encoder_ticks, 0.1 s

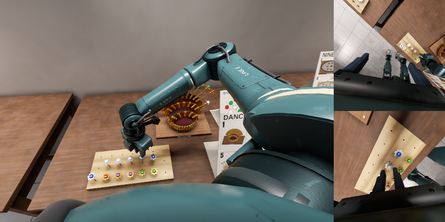R joints 85 35 -113 111 -103 67 -27, 379 -119 124, -1 2 -100, -96 -28 1, 21. L joints 123 41 -98 92 -65 103 -128, 450 201 484, 0 0 -100, 0 -100 0, 110. Torso joints 458. Base. Head -36 46. Camera 95 -47 638, 57 -41 -72, -58 -81 0
3010,2445,764,3309,872,2806,1744,21,3447,2519,938,3098,1313,3223,594,110,458,0,0,2048,1642,2568

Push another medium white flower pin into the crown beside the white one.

2984,2438,754,3287,850,2788,1741,21,3447,2519,938,3097,1313,3223,594,110,458,0,0,2048,1644,2567
